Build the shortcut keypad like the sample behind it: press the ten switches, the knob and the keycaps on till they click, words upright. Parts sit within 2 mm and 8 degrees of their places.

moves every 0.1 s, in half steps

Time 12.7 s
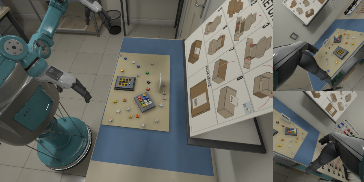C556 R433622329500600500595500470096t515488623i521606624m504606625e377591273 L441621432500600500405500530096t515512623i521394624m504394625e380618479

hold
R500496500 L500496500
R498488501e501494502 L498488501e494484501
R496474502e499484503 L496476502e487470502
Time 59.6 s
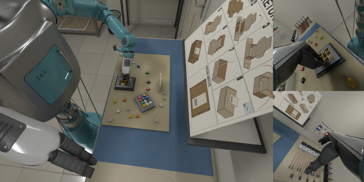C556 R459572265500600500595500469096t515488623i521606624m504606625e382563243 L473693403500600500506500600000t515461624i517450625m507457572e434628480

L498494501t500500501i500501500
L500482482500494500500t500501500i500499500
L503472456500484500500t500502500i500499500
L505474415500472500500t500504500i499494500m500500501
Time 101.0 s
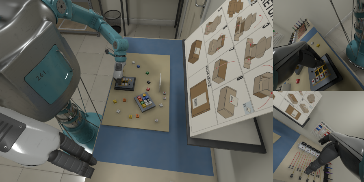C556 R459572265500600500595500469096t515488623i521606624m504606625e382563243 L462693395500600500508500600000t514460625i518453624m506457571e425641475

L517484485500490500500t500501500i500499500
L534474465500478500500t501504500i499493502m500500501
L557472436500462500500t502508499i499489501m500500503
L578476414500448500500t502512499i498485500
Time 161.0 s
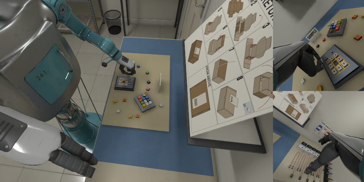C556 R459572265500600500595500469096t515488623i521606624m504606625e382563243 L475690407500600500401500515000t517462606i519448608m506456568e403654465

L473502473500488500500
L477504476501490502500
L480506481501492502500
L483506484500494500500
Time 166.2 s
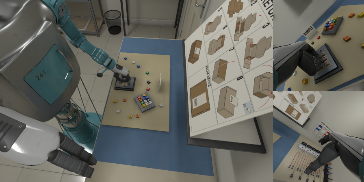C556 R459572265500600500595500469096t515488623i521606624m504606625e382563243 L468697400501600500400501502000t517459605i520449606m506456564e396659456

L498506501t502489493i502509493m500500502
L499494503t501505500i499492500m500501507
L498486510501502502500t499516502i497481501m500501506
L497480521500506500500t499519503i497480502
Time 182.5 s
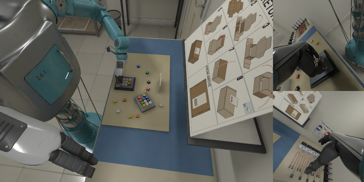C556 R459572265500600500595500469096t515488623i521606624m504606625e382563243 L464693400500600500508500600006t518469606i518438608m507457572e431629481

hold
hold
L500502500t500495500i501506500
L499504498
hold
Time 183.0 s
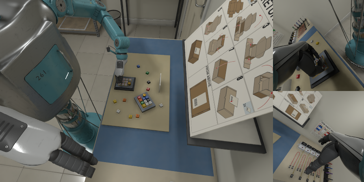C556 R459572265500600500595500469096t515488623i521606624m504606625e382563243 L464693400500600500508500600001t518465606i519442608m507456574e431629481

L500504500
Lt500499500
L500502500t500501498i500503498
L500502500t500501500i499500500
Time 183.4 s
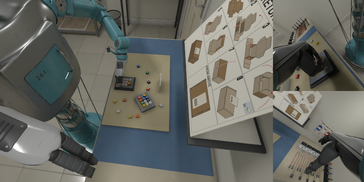C556 R459572265500600500595500469096t515488623i521606624m504606625e382563243 L464694400500600500508500600000t518463606i519444608m507456574e430630481

L500504500t500499500
L500504500t500499501
L500504500i500499500
L500510500
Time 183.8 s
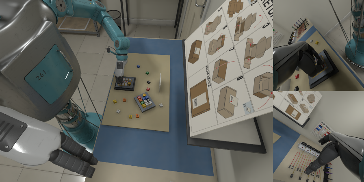C556 R459572265500600500595500469096t515488623i521606624m504606625e382563243 L464695400500600500508500600000t518463606i519444608m507456574e430630481

L500516500
L500520500
L498524501500500500500t500501501
L499522503t500498500i500502500m500500499
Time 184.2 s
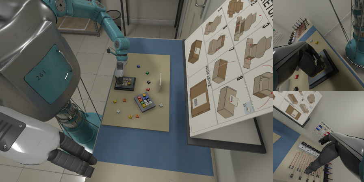C556 R459572265500600500595500469096t515488623i521606624m504606625e382563243 L464696399500600500508500600000t518463605i519445606m507456574e430631481

Lt501494499i501505499m500500497
Lt501490497i501508497
L499520503t501491497m500500497
Lt501495499i501504500m500500497
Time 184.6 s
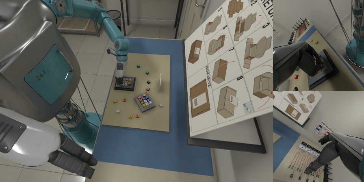C556 R459572265500600500595500469096t515488623i521606624m504606625e382563243 L464696399500600499508501600000t518459602i520448604m507456571e430631480

Lt501496500
L498508505t501498500i500502501
L498496505t500504503i499496503m500500502
L496482493500496500500t500510503i498490503m499500505
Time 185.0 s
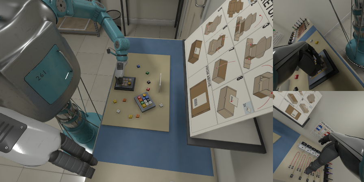C556 R459572265500600500595500469096t515488623i521606624m504606625e382563243 L464696399500600500508500600000t518460604i520447605m507456569e430631481

L496470473500486500500t500510504i498488503m499500505
L488472439500470500500t499508502
L482484404500454500500t499504500
L479496385500444500500
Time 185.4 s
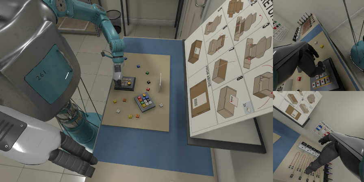C556 R459572265500600500595500469096t515488623i521606624m504606625e382563243 L461691388500600500488500599009t517470607i518435608m506456574e430637476

L480504387500444500500
L484508410499454498500
L489510436499466498500
L494510465500480500500
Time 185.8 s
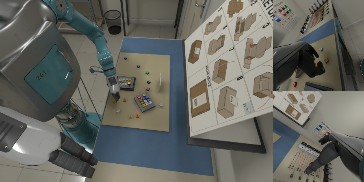C556 R459572265500600500595500469096t515488623i521606624m504606625e382563243 L458692368500600500456500590010t517471606i518435608m506456574e425653458

hold
L499502498
hold
hold
L498510501
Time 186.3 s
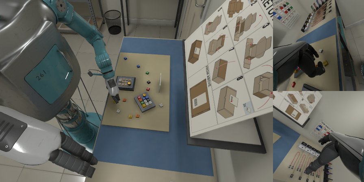C556 R459572265500600500595500469096t515488623i521606624m504606625e382563243 L457693367500600500453500588010t517471606i518435608m506456574e424655456

L498526501500502500500
L498536501
L498538501
L498532501
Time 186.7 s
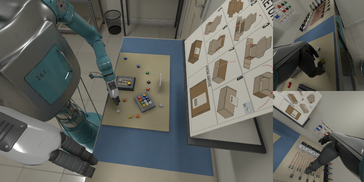C556 R459572265500600500595500469096t515488623i521606624m504606625e382563243 L457699367500600500454500589010t517471606i518435608m506456574e422655456

L500524500
L501516502
L500508500
hold
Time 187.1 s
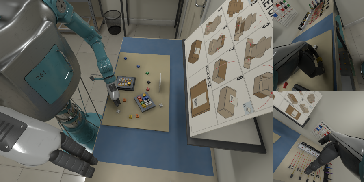C556 R459572265500600500595500469096t515488623i521606624m504606625e382563243 L457703367500600500454500589010t517471606i518435608m506456574e421656456

hold
Li500501500
Lt500495500i500505500
hold
Li501505499
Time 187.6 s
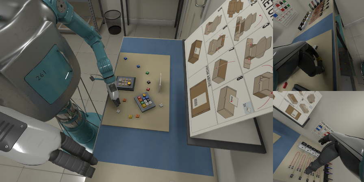C556 R459572265500600500595500469096t515488623i521606624m504606625e382563243 L457703367500600500454500589005t517467606i518439608m506456574e421656456

Lt501499500i501506499
Lt500501499i500502498
Lt500500498i500503498m500500497
hold
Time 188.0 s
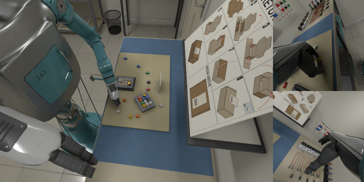C556 R459572265500600500595500469096t515488623i521606624m504606625e382563243 L457703367500600500454500589005t517468606i518440607m506456572e421656456

Lt500497499i500503499m500500497
Lm500500497
Lm500500497
Lm500500497
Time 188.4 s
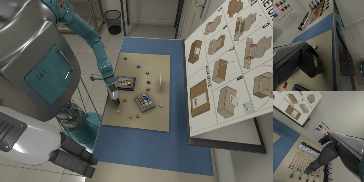C556 R459572265500600500595500469096t515488623i521606624m504606625e382563243 L457703367500600500454500589005t517468606i518440608m506456568e421656456

L500498500
L500494500
L503486510500492500500
L506476526500482500500
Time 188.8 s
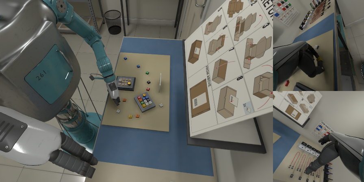C556 R459572265500600500595500469096t515488623i521606624m504606625e382563243 L457701368500600500450500587005t517468606i518440608m506456567e421656457

L509468554500462500500
L513462581502442499500
L516462599502426499500e426496535
L518466609500420500500
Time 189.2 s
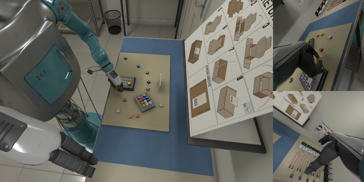C556 R459572265500600500595500469096t515488623i521606624m504606625e382563243 L460693386500600500418500558005t517468606i518440608m506456567e410654464

L519476607500420500500
L518488598502426499500
L512504574502444499500
L508518547502464499500
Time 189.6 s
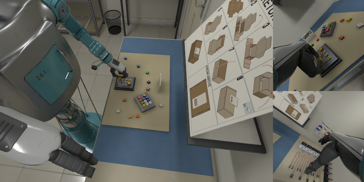C556 R459572265500600500595500469096t515488623i521606624m504606625e382563243 L464692404500600499401500515005t517468606i518440608m506456567e397653467

L503520525503480501500
hold
L501504502
hold
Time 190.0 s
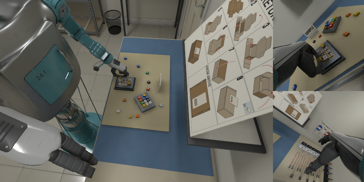C556 R459572265500600500595500469096t515488623i521606624m504606625e382563243 L464694406500600500400500510005t517468606i518440608m506456567e395654466

hold
L499502498
L498506496499498498500
L498510496
L499512498
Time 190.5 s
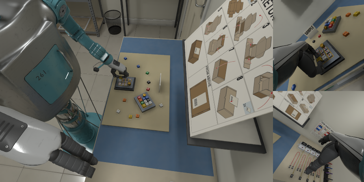C556 R459572265500600500595500469096t515488623i521606624m504606625e382563243 L464695405501600500400501509005t517468606i518440608m506456567e394654465

L500510500
hold
hold
Lm500500499
Lt500499499i500502499
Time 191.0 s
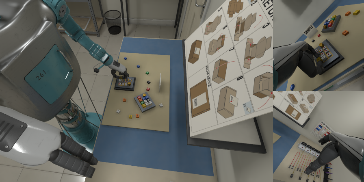C556 R459572265500600500595500469096t515488623i521606624m504606625e382563243 L464696405500600500400500509005t517468606i518440608m506456566e394654465

L500502500t500501500i500499500m500500501
Lm500500501
Lt500502500i500498500
Li500499500
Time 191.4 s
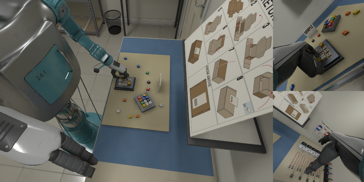C556 R459572265500600500595500469096t515488623i521606624m504606625e382563243 L464696405500600500400500509007t517469606i518438608m506456567e394654465

L500496500i500499500m500500501
L500486500t500499500m500500504
L500478500t500499500m500500505
L500484500m500500505
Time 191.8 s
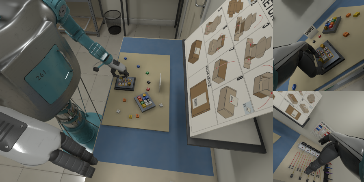C556 R459572265500600500595500469096t515488623i521606624m504606625e382563243 L464693405501600500400501509007t517469606i518437608m506456571e394654465

Lm500500502
Lm500500502
hold
Lt500497500i500503499
L501500502t500495500i500506499
L503502501
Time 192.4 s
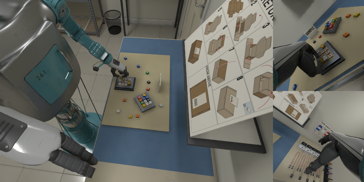C556 R459572265500600500595500469096t515488623i521606624m504606625e382563243 L464693405500600500400501509003t517466606i518440608m506457574e394654465

L503504501501500502500i500503500
hold
L500502500
L498504501t501499498i501504498m500500499
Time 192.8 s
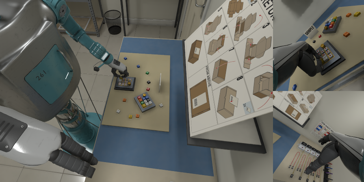C556 R459572265500600500595500469096t515488623i521606624m504606625e382563243 L464694405500600500400500509000t517464606i518442608m506457574e395655465

Lt500501500i500501500m500500501
L500504500t500500499i500503499m500500501
Lt500494497i501507497m500500498
L500504500t500500501i500501500m500499500
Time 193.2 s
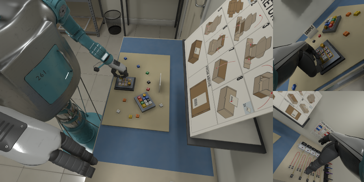C556 R459572265500600500595500469096t515488623i521606624m504606625e382563243 L464695405500600500400500509000t518462604i519446606m506457574e394654465

L500508500t500501502i500497502m500500501
L500514500
L500518500m500500501
L498524501i499496502
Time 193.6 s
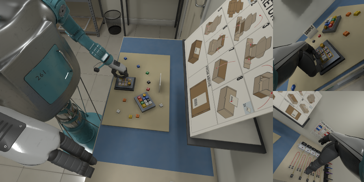C556 R459572265500600500595500469096t515488623i521606624m504606625e382563243 L464695405501600500400501509000t518462605i519446606m506457574e394654465

Lt500501502
Lt500501503i498495503
Lt501502503i499497503
Lt501499501i500500501m500500498
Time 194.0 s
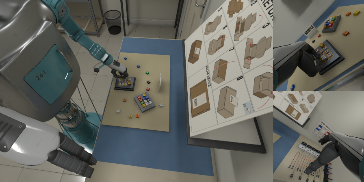C556 R459572265500600500595500469096t515488623i521606624m504606625e382563243 L464696405501600500400501509000t517462604i519445605m506457574e394654465

L500518500t501498501i500501501
L500506500t500502502i499497502
L502492499t500509503i498488503m500500501
L515480495500504500500t499515503i497483502
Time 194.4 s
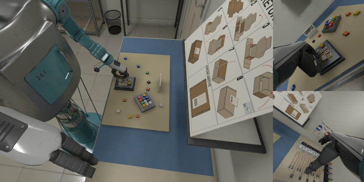C556 R459572265500600500595500469096t515488623i521606624m504606625e382563243 L465695405500600500400500509004t517467606i518439607m506457573e394655465

L536474487500508500500t499513501i498486501
L569480473500514500500t499509500
L599492460500520500500t500504500e602508472
L615500452500524500500
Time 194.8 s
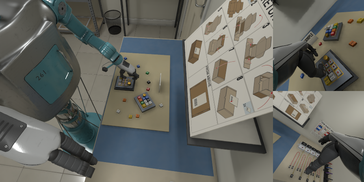C556 R459572265500600500595500469096t515488623i521606624m504606625e382563243 L481692399500600500402500521020t517478607i517428608m506456574e408657461

L616506454500526500500
L606510457499524498500
L593514463499520498500
L568516471497514499500
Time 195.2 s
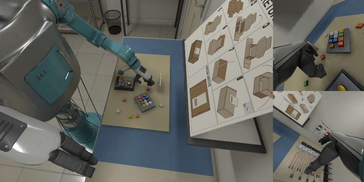C556 R459572265500600500595500469096t515488623i521606624m504606625e382563243 L502694390500600501407499536020t517478607i517428608m506456574e428655452

L544514480497510499500
L520508490
L507502496
hold
hold
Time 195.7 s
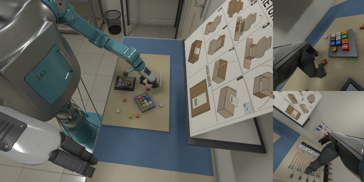C556 R459572265500600500595500469096t515488623i521606624m504606625e382563243 L506695388500600500408500539020t517478607i517428608m506456574e432655449

L500524500500502500500t500497500i500503500
L499542498t501495500i501505500
L497540499502502499500i501505500
L500522500t500497500i500505500
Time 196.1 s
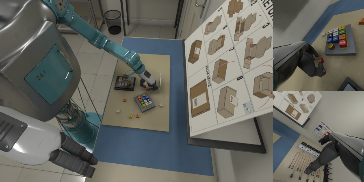C556 R459572265500600500595500469096t515488623i521606624m504606625e382563243 L506701388500600500408500540014t517474607i517433608m506456574e431656448

L500512500i500505500
Lt500498500i501505500
Lt500498500i500505500
Lt501497500i501505500
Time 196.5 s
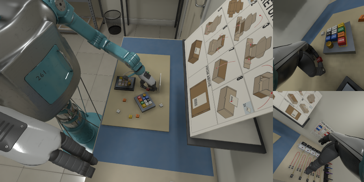C556 R459572265500600500595500469096t515488623i521606624m504606625e382563243 L506703388500600501408500540009t517471607i518438608m506456574e430656448

Lt500496500i500505500
Lt500496500i501505500
Lt500501499i500501499
Lt500498498i500503498m500500499
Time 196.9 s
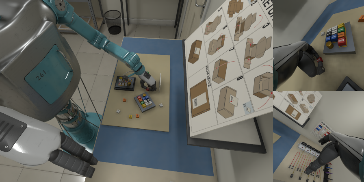C556 R459572265500600500595500469096t515488623i521606624m504606625e382563243 L506703388501600500408500540005t517469607i518441609m506456574e430656448

Lm500500497
L500496500i501503499
L498492501m500500497
L485482510500496500500i501504498m500500497
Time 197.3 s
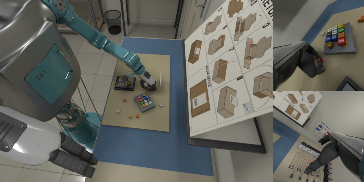C556 R459572265500600500595500469096t515488623i521606624m504606625e382563243 L506702388501600500408500540005t518469607i519441609m506456571e430656448

L465476520500488500500m500500497
L435470536500478500500
L413468550500472500500m500500498
L408472552501470502500
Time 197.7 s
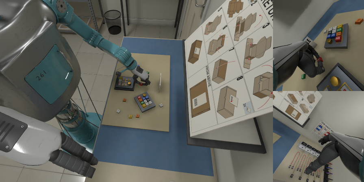C556 R459572265500600500595500469096t515488623i521606624m504606625e382563243 L493696395501600500404501527005t518469607i518441609m506456568e420657455

L415480549501472502500
L435490536501478502500
L456498524500484500500
L478502513
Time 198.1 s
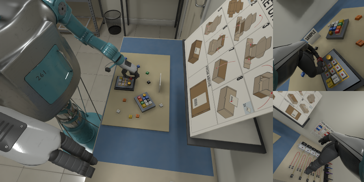C556 R459572265500600500595500469096t515488623i521606624m504606625e382563243 L479693403501600500401501511005t518469607i518441609m506456567e407657460

hold
hold
L500500500501500502500
hold
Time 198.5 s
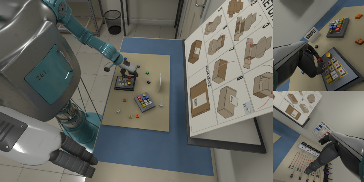C556 R459572265500600500595500469096t515488623i521606624m504606625e382563243 L478693404500600500400500510005t518469607i518441609m506456567e406657461

hold
L500504500500496500500
L499508498500494500500
L499512498500494500500
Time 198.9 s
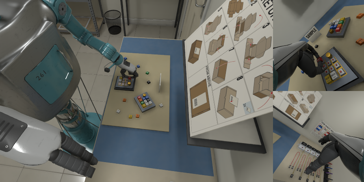C556 R459572265500600500595500469096t515488623i521606624m504606625e382563243 L478694404500600500400500507005t518469607i518441609m506456567e405658460

L500512500
hold
L500504500
hold
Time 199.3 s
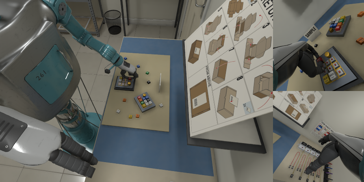C556 R459572265500600500595500469096t515488623i521606624m504606625e382563243 L478696404500600500400500506005t518469607i518441609m506456567e405658459

L500500500
Lt500499499i500503498
L500500500t500499500i500501500
L500502500t500501500i500499500
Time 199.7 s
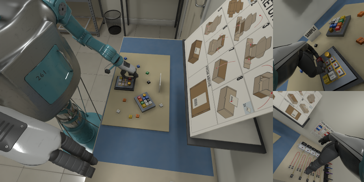C556 R459572265500600500595500469096t515488623i521606624m504606625e382563243 L478696404500600500400500506005t518469607i518441608m506456567e405658459

Lt500502500
Li500498500
Li500499500
L500498500t500499500i500498500m500500502
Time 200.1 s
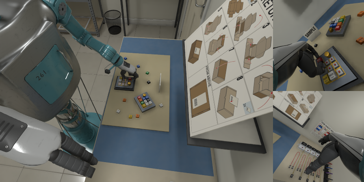C556 R459572265500600500595500469096t515488623i521606624m504606625e382563243 L478696404500600500400500506008t518471607i518439609m506456567e405658459

L500488500t500498500m500500504
L500480500i500499499m500500505
L500484500m500500505
hold
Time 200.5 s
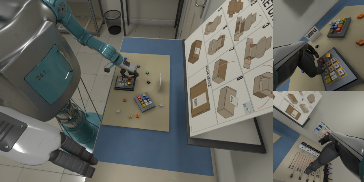C556 R459572265500600500595500469096t515488623i521606624m504606625e382563243 L478693404500600500400500506007t518469607i518438608m506457572e405658459

hold
hold
Lt500495499i500505500m500500501
L500502500
Lt500496500
